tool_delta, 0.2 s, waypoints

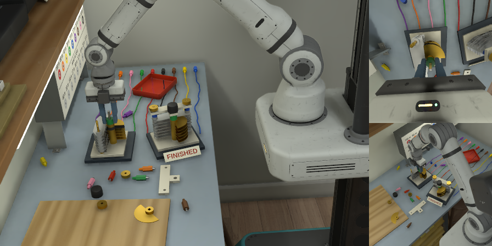R -281 813 1385, 0 100 0, 100 0 0, 22. Base. Camera 924, -3 52 85, 100 6 0

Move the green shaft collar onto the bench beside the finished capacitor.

R500500500500500500494
